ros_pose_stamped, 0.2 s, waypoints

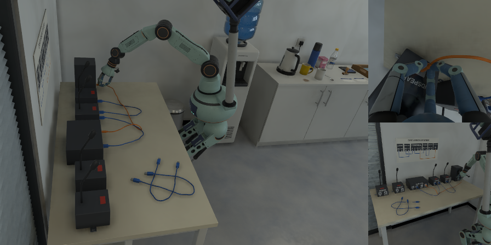R 627 -232 796, 41 -1 -91, -7 100 -5, 5, tips 0 -14 147, 5 7 144, -6 7 145. Base. Camera 838 1740 1821, -34 -77 -54, -94 31 14
pose: {position: {x: 0.6268, y: -0.2322, z: 0.7958}, orientation: {x: -0.041, y: 0.976, z: -0.015, w: 0.212}}
gripper: {position: 0.0052}
thumb: {thumb_x: 0.0000, thumb_y: -0.0145, thumb_z: 0.1467}
index: {index_x: 0.0050, index_y: 0.0066, index_z: 0.1442}
middle: {middle_x: -0.0062, middle_y: 0.0068, middle_z: 0.1448}
base: {forward: 0.0000, left: 0.0000, turn_left: 0.000}

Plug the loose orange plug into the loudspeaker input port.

pose: {position: {x: 0.6315, y: -0.2324, z: 0.7964}, orientation: {x: -0.041, y: 0.976, z: -0.015, w: 0.212}}
gripper: {position: 0.0153}
thumb: {thumb_x: 0.0000, thumb_y: 0.0099, thumb_z: 0.1328}
index: {index_x: -0.0164, index_y: -0.0099, index_z: 0.1255}
middle: {middle_x: 0.0165, middle_y: -0.0100, middle_z: 0.1254}
base: {forward: -0.0001, left: 0.0000, turn_left: 0.000}
